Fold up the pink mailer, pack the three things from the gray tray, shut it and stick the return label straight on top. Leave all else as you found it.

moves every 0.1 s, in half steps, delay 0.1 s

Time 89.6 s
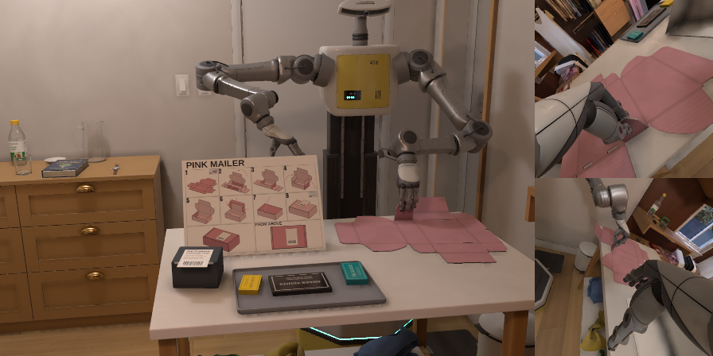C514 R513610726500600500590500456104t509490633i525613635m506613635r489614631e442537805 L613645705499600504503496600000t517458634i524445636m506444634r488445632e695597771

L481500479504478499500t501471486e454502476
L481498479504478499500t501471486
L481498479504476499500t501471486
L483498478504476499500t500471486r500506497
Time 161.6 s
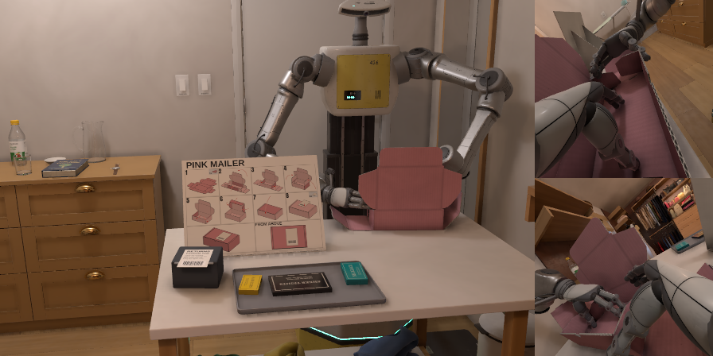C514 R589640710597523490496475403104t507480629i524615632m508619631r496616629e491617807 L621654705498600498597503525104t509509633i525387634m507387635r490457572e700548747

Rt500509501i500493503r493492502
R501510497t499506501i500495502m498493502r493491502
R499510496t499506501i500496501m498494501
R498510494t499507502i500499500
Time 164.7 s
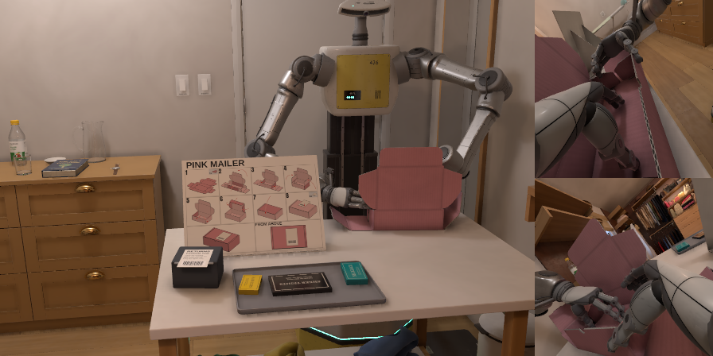C514 R589640708597523491497476403092t509489633i525595636m508600635r495603630e490617805 L621655705498600499597502524104t509509633i525387634m506387635r490457572e699548747

Rt500521504i500497500
Rt500522504 Lm500512502
Rt500522504i499498501m499498500
Rt500522504i499498501 Lm501511503
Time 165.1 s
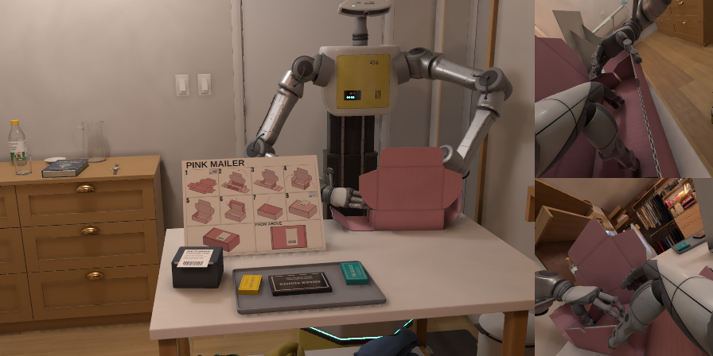C514 R589640708597523491497476403087t509492634i525592636m508599635r495604630e490616804 L621655704498600499597502525104t509509633i525387634m506388635r490457572e699548747

Rt500523503i500497500m498497500
Rt500524503
Rt500524503 Lm501511503
Rt500518503i500502500
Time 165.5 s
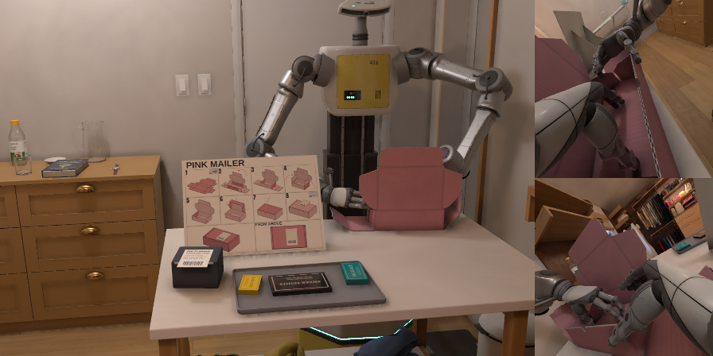C514 R589640708597523491497476403082t510496634i524589636m508598635r495604630e490616804 L621654704498600498597503525104t509508633i525387634m505387635r490457572e700548747

Rt499512502i500504500m499500500 Lm502511502
Rt499508501i500507500m499502500
Rt500505501i500507500 Lm503511502
Rt500504501i500506500m499502501
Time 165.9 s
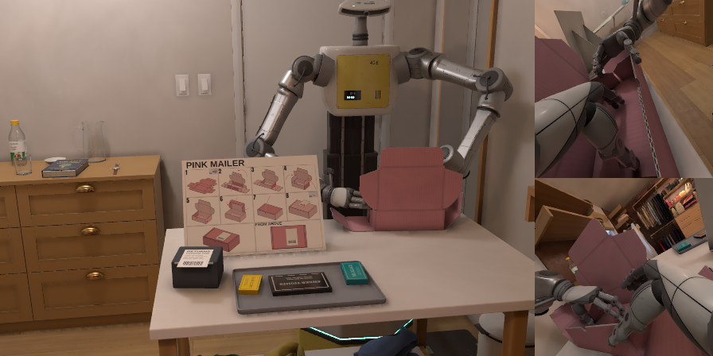C514 R589640708597523492497476403086t509494634i525594636m508599635r495604630e490616804 L622654704498600498597503525104t509508633i525387634m505387635r490457572e700548747

Rt500505502i500503500
Rt500510502i500499500m499500500 Lm503511502
Rt500512503i500497500
Rt500509502i500499500m499500500 Lm503511502
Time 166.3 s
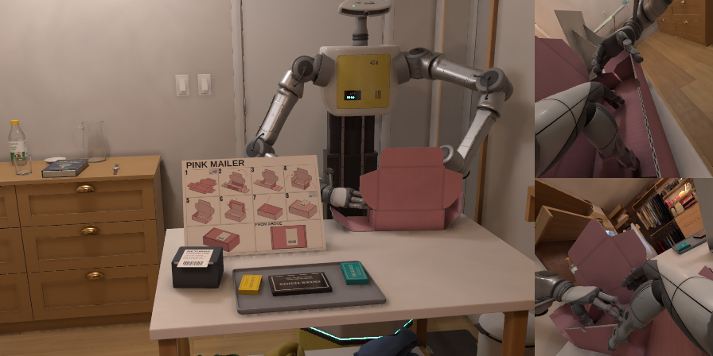C514 R589640708597523491497476403090t509492634i525596636m508600635r494603630e490616804 L622654704498600498597503526104t509508633i525387634m506387636r490457572e700548747

Rt500507502i500501500
Rt500508502
Rt500508502
Rt500508502 Lm504511501
Rt500509502
Rt500509502
Rt500508502 Lm503510502
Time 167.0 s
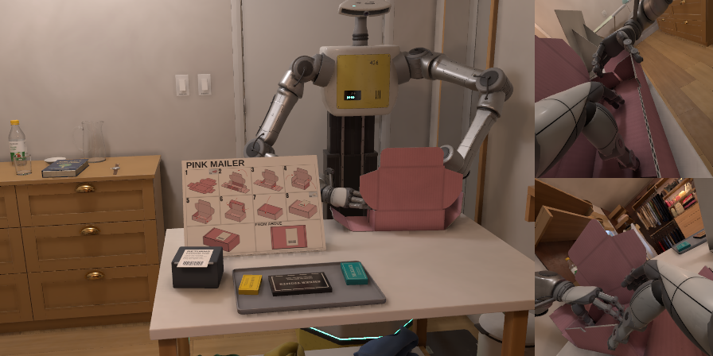C514 R589640708597523491497476403091t509492634i525598636m508600636r494603630e490616804 L622654704498600498597502526104t509508633i525387634m507388635r490457572e700548747

Rt500508502
Rt500508502 Lm502509502
Rt500508502 L503516508t501493502i500505501m501508501
Rt500509502 L503498508t501491502i500508501m499508501
Rt500509502 L502478506t502488501i500511500m499510500
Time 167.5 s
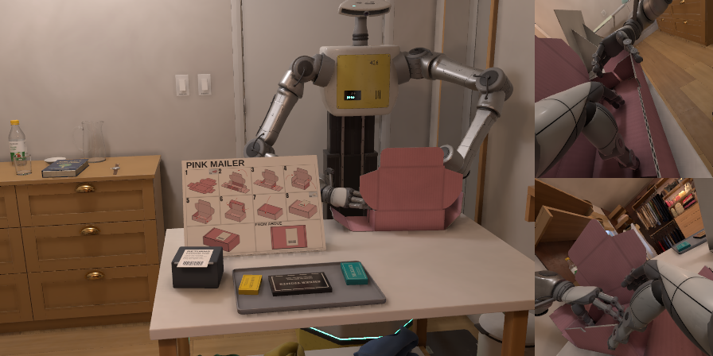C514 R589640708597523491497476403092t509491633i525598636m508600636r495603630e490616804 L622654704498600498597502525102t509507633i525390635m508388635r490457572e700548747

Rt500508502 L501456502t502489500i500511500m499511500
Rt500507502 L501440502t501492500i500510500m500509500
Rt500508502i500499500 L511430502500502500500t501492500i500510500m500510500
Rt500509502i500498500m499499500r494493501 L520424501499502503500t501491500i500510500m500511500
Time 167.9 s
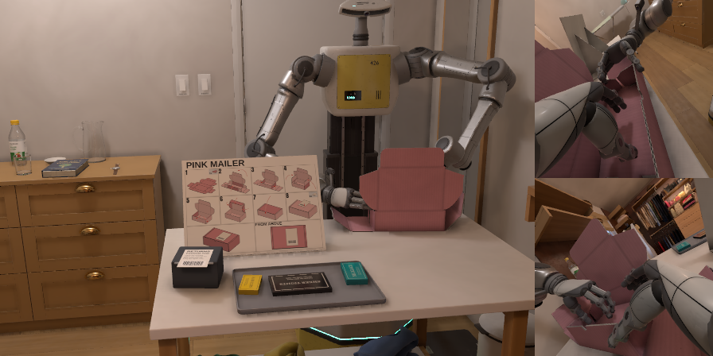C514 R589640708597523491497476403089t509494634i525597636m508600636r494604630e490616805 L623643705499600499597501524071t512492634i525406635m507405635r490457572e701536746

Rt500508502 L534424501502502506500t502491500i500505500m500511500
Rt500507501 L547424502501504509500t500498500i500505500m500505500
Rt500508501 L558428504500506510500t500498500i500504500m500504500
Rt500509501i500499500m499498500r494492501 L567434502499506513500t500497499i500503500m500503499
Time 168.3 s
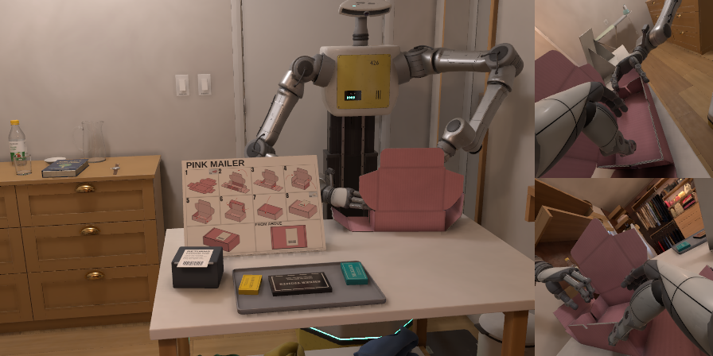C514 R589640707597523491497476403086t510496635i525596636m508600636r494604630e490616805 L630629705495600499597505522056t513485634i525413635m507414635r490457572e708527750

Rt500510501i500497500m499497500 L574444502500506514500t501482497i500508499m500509498r500500497
Rt500511501i500496500m499497500r495491501 L583456501500506517500t500499500i500501500m500501500r499500500
Rt500513501i500496500m499496500 L590470501499508520500m500498501r500500501
Rt500511501r495490501 L595486500499510523500t499508501
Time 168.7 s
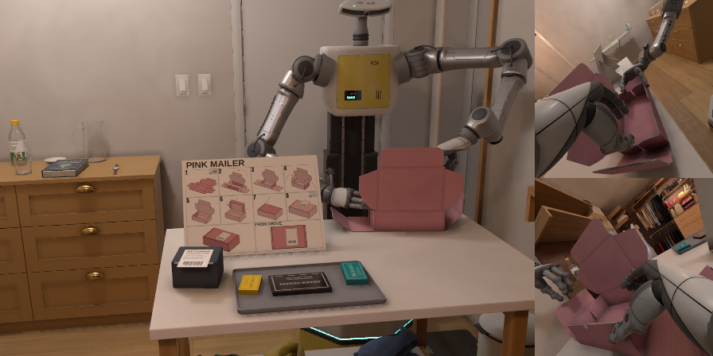C514 R589640708597523491497476403081t510498635i524593636m508598635r494603630e490617805 L645618706484599498597516518043t514478633i525418635m507419635r489457570e721523761

Rt500507501i500501500m499498500 L592506500499510527500
Rt500504500i500503500m499500500 L585524500498510528500
Rt500502500i500504500m499501500 L573542501497512531500
R496512498507500500500t500502500 L560552500497512531500
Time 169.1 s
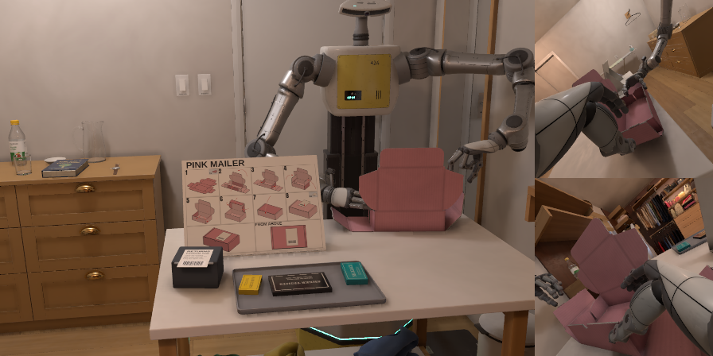C514 R589640708597523491497476403081t510498634i525593636m508597635r494601630e490617805 L663620706466594498593534510051t513483634i525416635m507416635r489457572e730532771

R496512501t500501500i500502500 L544564501496512529500
Rt500501500i500502499m499501500 L527570501496510527500
L498570504499508523500
Rt500501500 L470558502499506516500e460566481
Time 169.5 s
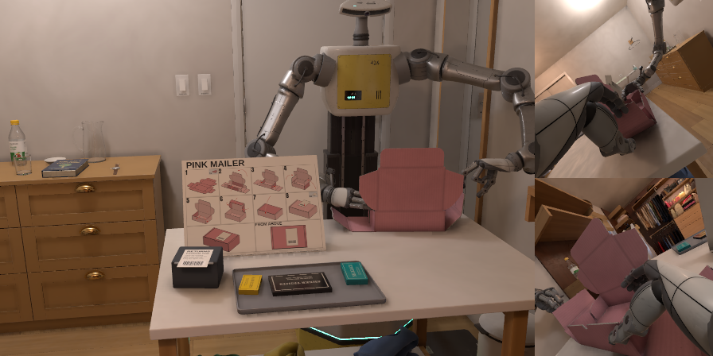C514 R589640707597524491497476403084t510496634i525596636m508597635r494601630e490617805 L671632706447585499585553502051t513483634i525416635m507416635r489457572e728550771

Rt500501500i500501500m499501500 L446530503e473532482
L435502504e489502491
Rt500501500 L433490505e494496492
Rm499501500 L435496504e489500488
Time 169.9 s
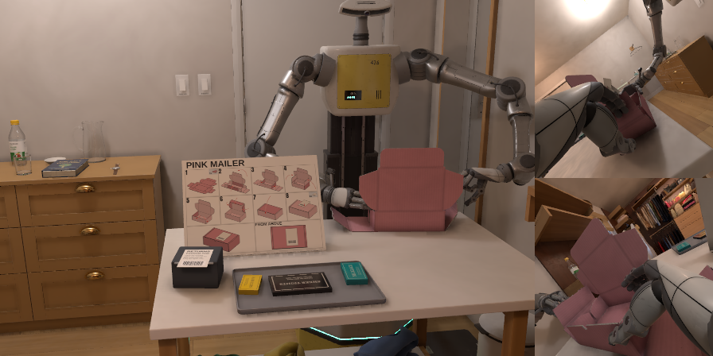C514 R589640707597524491497475403085t510496634i525597635m507597635r494601630e490616805 L660637706443582500582557500051t513483634i525416635m507416635r489457572e724558768

L438502501e485506486
L439506503e484510487
Rm499501500 L443508502e483510485
L446508503499500496500e484506487
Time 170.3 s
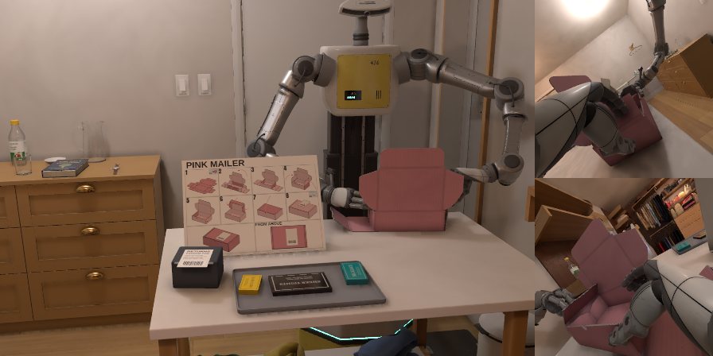C514 R589640707597524491497476403086t510495633i525597635m507598635r494601630e490616804 L647637707443582500582557500050t513483634i525417635m507416635r489457572e721558766

L451506502500500493500i501498500
L459506504499500491500i500499500m500498501
L477504501m500498501
L491502501m500498501
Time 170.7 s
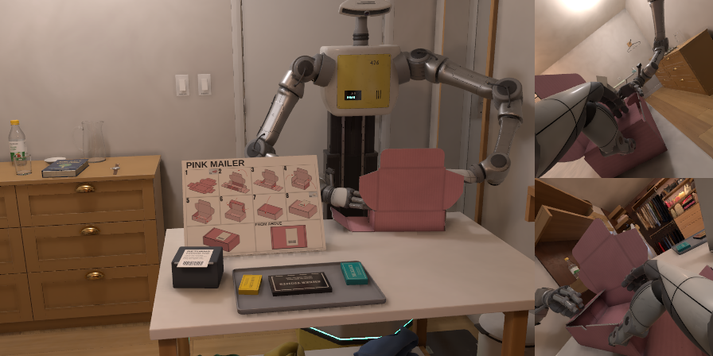C514 R589640707597524491497475403086t510495633i525597635m507598635r494601630e490616804 L639639707446584500584554500051t513483634i526415635m507417635r489457572e719558764

hold
hold
L498500501499500496500t501497500i500503500m500503500
L497502499502500492500t501495500i500505500m500505500
L497502499500500490500
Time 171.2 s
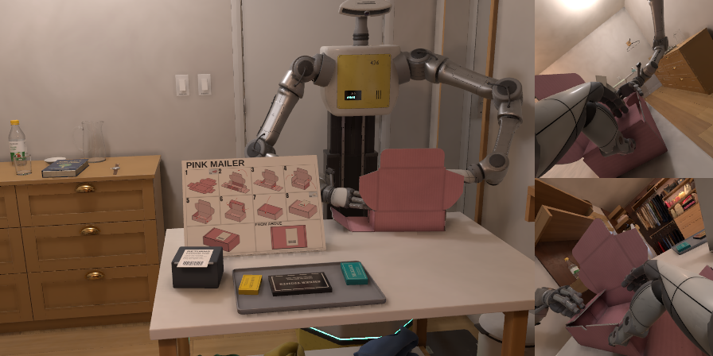C514 R589640707597524491497475403086t510495633i525597635m507598635r494601630e490616804 L638639707447585500585553500051t513483634i525416635m507416635r489457572e719558764

L498504501500500490500t500501500i500505500m500505500
L498504501500500490500i500504500m500506499
L498504501500500490500
L500502500499500488500t501492499r500500499
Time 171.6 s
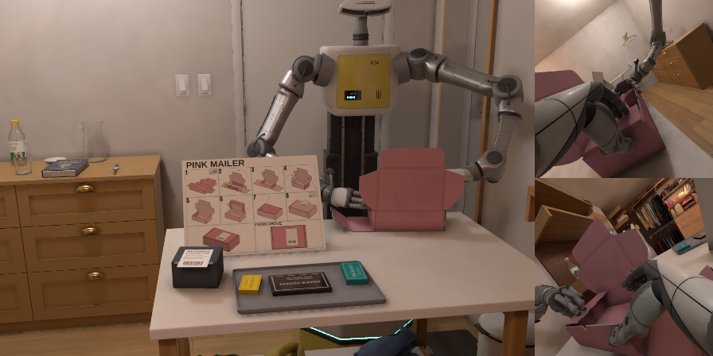C514 R589640707597523491497475403086t510495633i525597635m507598635r494601630e490616804 L638639707453588500588547500046t513482634i525421635m507418636r489457572e718555762

L500502500499498488500t501491499m500503499r500500497
L500502500500500490500t500493499
L498502501500500490500t500494499i500503499m499504499
L497502499500500490500i500504499r500499499
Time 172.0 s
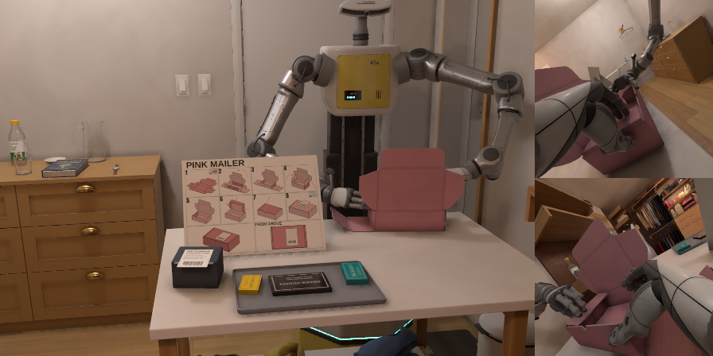C514 R589640707597523491497475403086t510495633i525597635m507598635r494601630e490616804 L639640707460591500591540500040t514477633i526422635m507419635r490457569e718552761

L498504501500500490500t500495500r500499499
L498504501500500490500t500495500
L498504501500500490500t500496500m500504500
L498504501500500490500t500496499i499503500
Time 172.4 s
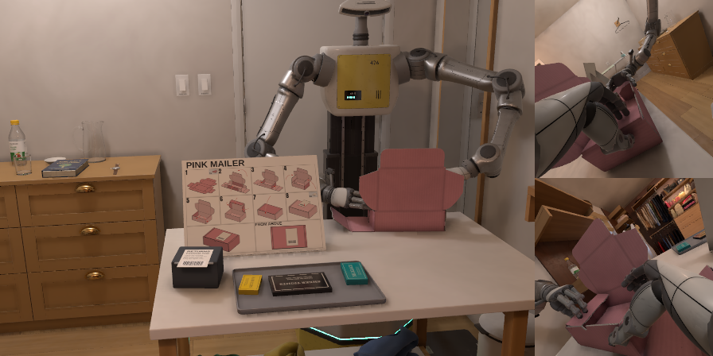C514 R589640707597523491497475403086t510495633i525597635m507598635r494601630e490616804 L639641707466594500594534500037t514475634i526424635m506421635r489456568e717550760

L496504501500500490500t499496499m500505499
L496504501499500488500t499496500i500503500r500500499
L496504501499500488500t499496500
L496506501500500490500t499496500
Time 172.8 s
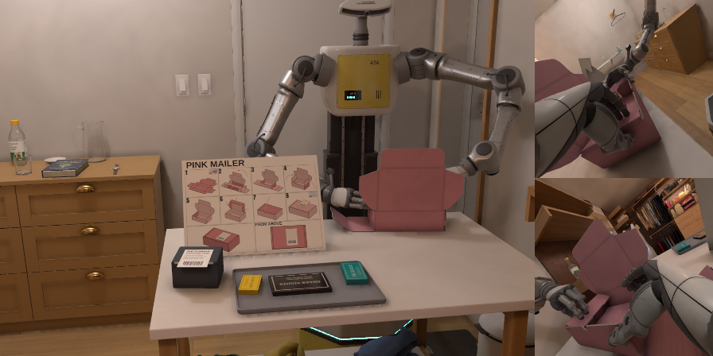C514 R589640707597524491497475403086t510495633i525597635m507598635r494601630e490616804 L639641707473596500596527500034t515474633i525426635m506423635r489456568e716547758

L496506501499500491500t499495499i500503500m500504500r500500499
L496506501499500491500t499495499
L494504502500500490500t499495499r500499498
L494506502500500490500t499496500r500499497
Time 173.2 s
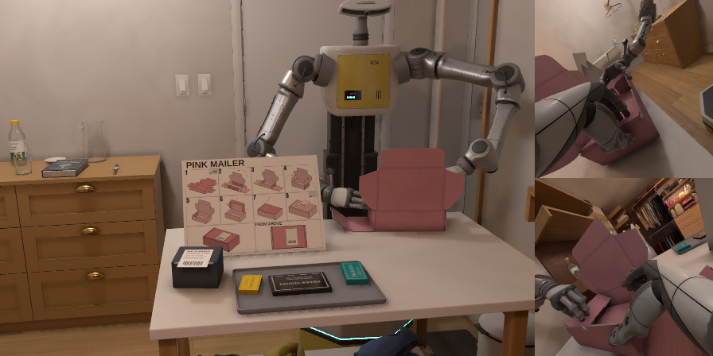C514 R589640707597524491497475403086t510495633i525597635m507598635r494601630e490616804 L639642707480598500598520500030t515473634i526428635m507425635r490456566e714543755

L494506502500500490500t498498500m500501500
L494506502499500488500t498499500i500499500m500499500r500501500
L496506501501500487500t499499499r500501502
L496506501500500490500t499500499r500501503
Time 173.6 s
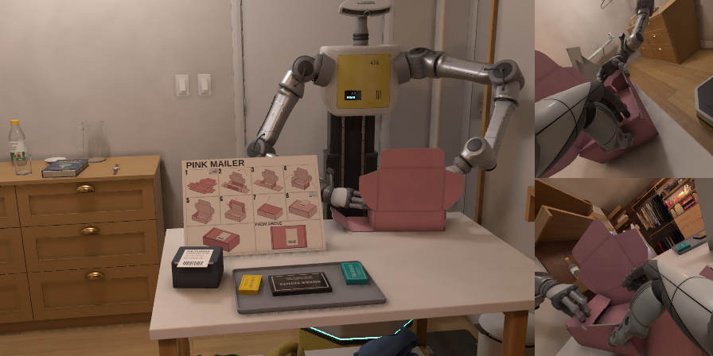C514 R589640707597524491497475403086t510495633i525597635m507598635r494601630e490616804 L639643707486599500599514501030t515473634i526428635m507426635r490455564e712541754

L496506501500500490500t499500500
Lt499500500r500500502
Lr500500502
hold
